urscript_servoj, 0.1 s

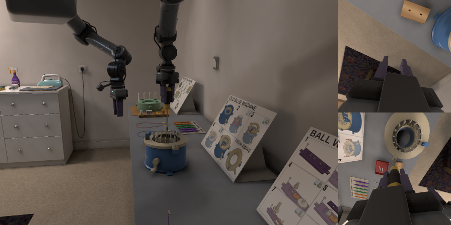R joints 85 -6 -119 67 -61 6 -112, 486 43 269, 0 0 -100, -99 -14 0, 30. L joints 50 48 -92 110 -67 -35 145, 310 215 189, 0 0 -100, 0 -100 0, 36. Torso joints 749. Base. Camera -71 -932 473, 49 84 -23, 87 -50 1
servoj([1.4817, -0.1015, -2.0805, 1.1659, -1.0730, 0.1101, -1.9623]) # right
rq_move(173) # right
servoj([0.8794, 0.8373, -1.6078, 1.9266, -1.1673, -0.6097, 2.5370]) # left
rq_move(157) # left
set_torso([0.749])
set_base([0.000, 0.000, 0.0000])

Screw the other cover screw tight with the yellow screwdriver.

servoj([1.4184, -0.0680, -1.9757, 1.1490, -1.1436, 0.0207, -1.5558]) # right
rq_move(255) # right
servoj([0.8796, 0.8376, -1.6078, 1.9275, -1.1679, -0.6098, 2.5379]) # left
